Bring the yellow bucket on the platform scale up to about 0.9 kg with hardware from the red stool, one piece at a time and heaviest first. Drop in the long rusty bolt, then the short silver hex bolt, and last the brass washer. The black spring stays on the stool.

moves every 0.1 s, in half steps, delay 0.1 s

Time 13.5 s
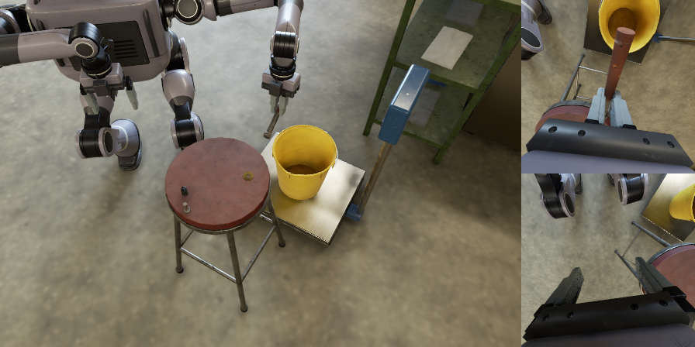C556 R403692436500600500599500514094e331641430 L514712451495599491590500456015e520661528

L551586550518500491500
L545590547516500491500
L541594542516500491500
L540594539515500492500
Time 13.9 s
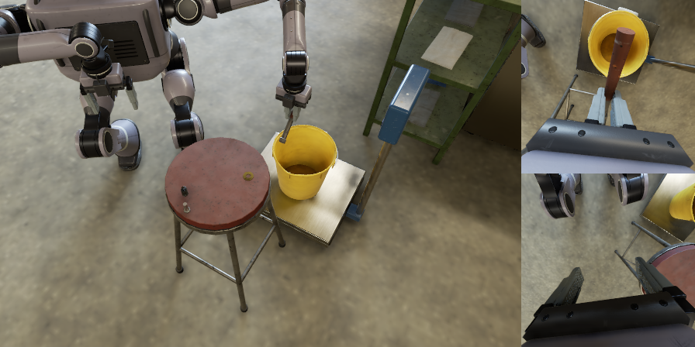C556 R403692436500600500599500514094e331641430 L526731462502600504590500456015e520658529

L540594539515500492500
L540592539514500491500
L538592539514500491500
L533580536513500493500
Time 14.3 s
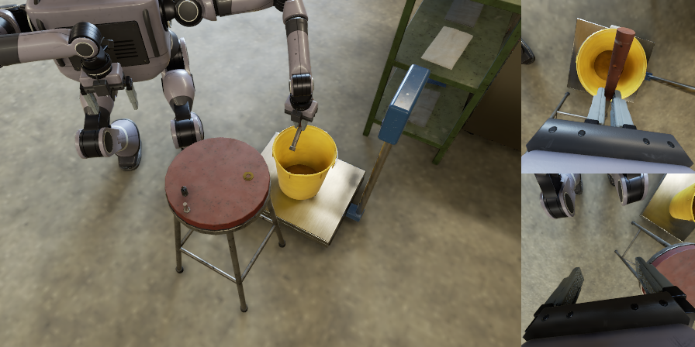C556 R403692436500600500599500514094e331641430 L535753470507599515590500456015e521665525

L524560527512500495500
L517534516
L506512506
hold
